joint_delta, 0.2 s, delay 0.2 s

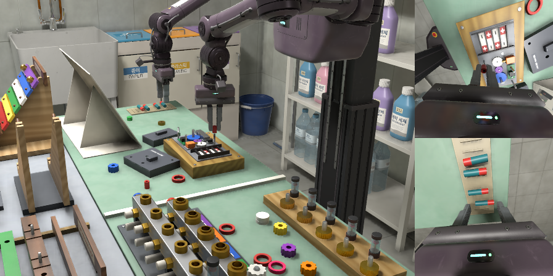R joints 104 85 -130 94 -63 -1 -81, 374 -502 40, 0 0 -100, 0 -100 0, 61. L joints 98 16 -113 106 -68 2 70, 396 24 101, -1 0 -100, 95 -32 -1, 12. Torso joints 757. Base. Camera 981 1291 613, -38 -85 -37, -91 40 0

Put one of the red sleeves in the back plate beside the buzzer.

L487498491492509488494496
